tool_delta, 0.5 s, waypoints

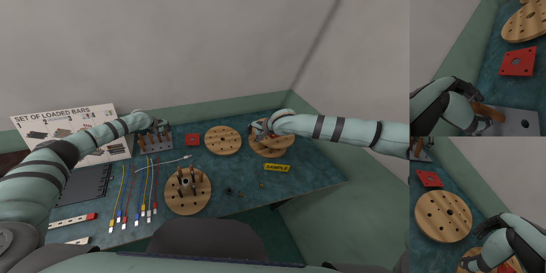R 225 492 417, 0 100 0, -29 0 96, 42, tips 13 12 105, 20 66 105, 6 67 106. L -222 579 521, 0 100 1, -48 0 -88, 27, tips 13 -20 104, 20 -59 105, 6 -59 105. Base. Head 3 49. Camera 664, 0 76 65, 100 0 0

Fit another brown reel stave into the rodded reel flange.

R500500500500500500501t500499500i500500500m500500500 L500500500500500500485t500492500i500507500m500510500 B500500500
